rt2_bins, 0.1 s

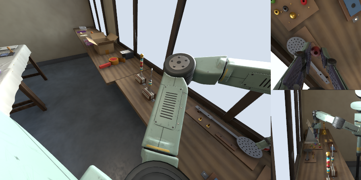R 564 -303 958, 0 -1 -100, -43 90 -1, 22. Base. Camera 228 41 1337, 64 36 -68, 49 -87 0

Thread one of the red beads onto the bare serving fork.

0 136 149 134 128 128 116 226 128 128 128
